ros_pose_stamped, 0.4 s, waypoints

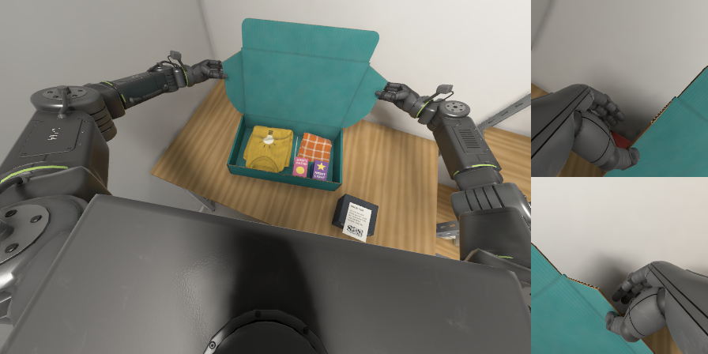R 672 -269 1065, 12 97 -19, 98 -15 -15, 19, tips 14 30 101, 18 58 104, 3 65 105, -10 66 102, -23 67 92. L 676 257 1065, 11 -97 -20, -98 -14 16, 38, tips 13 -15 104, 17 -65 105, 3 -66 105, -10 -65 102, -23 -65 92. Base. Camera 114 11 1490, 40 7 -91, 18 -98 0
right_pose: {position: {x: 0.6717, y: -0.2692, z: 1.0653}, orientation: {x: -0.617, y: -0.464, z: -0.441, w: 0.457}}
right_gripper: {position: 0.0193}
right_thumb: {thumb_x: 0.0144, thumb_y: 0.0296, thumb_z: 0.1012}
right_index: {index_x: 0.0177, index_y: 0.0581, index_z: 0.1043}
right_middle: {middle_x: 0.0034, middle_y: 0.0648, middle_z: 0.1045}
right_ring: {ring_x: -0.0103, ring_y: 0.0655, ring_z: 0.1019}
right_little: {little_x: -0.0230, little_y: 0.0673, little_z: 0.0918}
left_pose: {position: {x: 0.6759, y: 0.2574, z: 1.0648}, orientation: {x: 0.616, y: -0.468, z: 0.437, w: 0.459}}
left_gripper: {position: 0.0382}
left_thumb: {thumb_x: 0.0129, thumb_y: -0.0145, thumb_z: 0.1041}
left_index: {index_x: 0.0174, index_y: -0.0646, index_z: 0.1050}
left_middle: {middle_x: 0.0035, middle_y: -0.0660, middle_z: 0.1046}
left_ring: {ring_x: -0.0105, ring_y: -0.0645, ring_z: 0.1020}
left_little: {little_x: -0.0230, little_y: -0.0652, little_z: 0.0920}
base: {forward: 0.0000, left: 0.0000, turn_left: 0.000}

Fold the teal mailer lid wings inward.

right_pose: {position: {x: 0.6725, y: -0.2647, z: 1.0656}, orientation: {x: -0.616, y: -0.465, z: -0.441, w: 0.458}}
right_gripper: {position: 0.0424}
right_thumb: {thumb_x: 0.0122, thumb_y: 0.0114, thumb_z: 0.1048}
right_index: {index_x: 0.0177, index_y: 0.0660, index_z: 0.1055}
right_middle: {middle_x: 0.0034, middle_y: 0.0657, middle_z: 0.1056}
right_ring: {ring_x: -0.0103, ring_y: 0.0668, ring_z: 0.1019}
right_little: {little_x: -0.0230, little_y: 0.0682, little_z: 0.0918}
left_pose: {position: {x: 0.6761, y: 0.2525, z: 1.0652}, orientation: {x: 0.615, y: -0.468, z: 0.437, w: 0.460}}
left_gripper: {position: 0.0439}
left_thumb: {thumb_x: 0.0126, thumb_y: -0.0086, thumb_z: 0.1050}
left_index: {index_x: 0.0173, index_y: -0.0664, index_z: 0.1056}
left_middle: {middle_x: 0.0035, middle_y: -0.0657, middle_z: 0.1055}
left_ring: {ring_x: -0.0105, ring_y: -0.0668, ring_z: 0.1022}
left_little: {little_x: -0.0229, little_y: -0.0678, little_z: 0.0917}
base: {forward: -0.0002, left: 0.0001, turn_left: 0.000}
